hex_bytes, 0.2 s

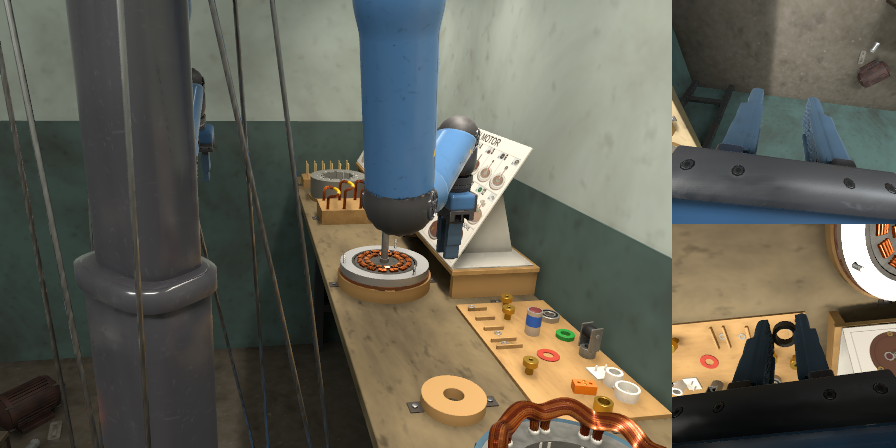R 228 373 971, 0 100 0, -23 0 97, 23. L -328 299 1233, -3 97 26, -99 -1 -10, 40. Base. Camera 515, 1 32 95, 100 -2 0

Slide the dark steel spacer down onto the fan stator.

8FCA9774B814807652D02800800800800800800937800800800
